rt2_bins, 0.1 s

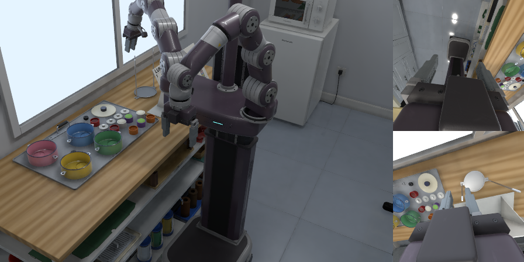R -239 -670 296, 0 -24 -97, -100 4 -1, 32. L 408 57 388, 0 0 -100, 0 -100 0, 94. Base. Camera 1352 652 1174, -72 -41 -56, -51 86 4

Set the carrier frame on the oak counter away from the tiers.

0 128 128 128 128 128 126 169 128 128 128 128 128 128 0 128 128 128
